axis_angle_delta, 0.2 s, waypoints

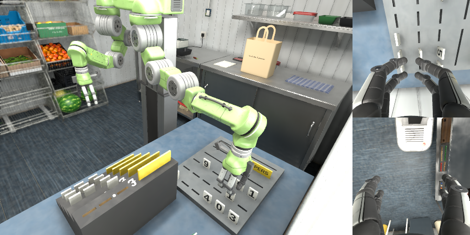R 314 -48 162, 0 0 -100, 0 100 0, 126, tips 18 -74 147, 18 74 147, -18 74 147, -18 -74 147. L 134 791 125, 1 -1 -100, -100 0 -1, 16, tips 18 16 146, 18 -16 146, -18 -16 147, -18 16 146. Base. Camera 594 1031 678, -55 -65 -52, -78 63 4

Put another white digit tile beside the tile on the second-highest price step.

right position: 0.0 0.0 0.0
left position: -3.0 -0.2 -3.5; rotation: 0.02 0.05 1.00 6.3; gripper: 1.6; thumb: 0.0 0.0 0.0; index: 0.0 0.2 0.0; middle: 0.0 0.1 0.0; ring: 0.0 -0.1 0.0
base: 0.0 0.0 0.0
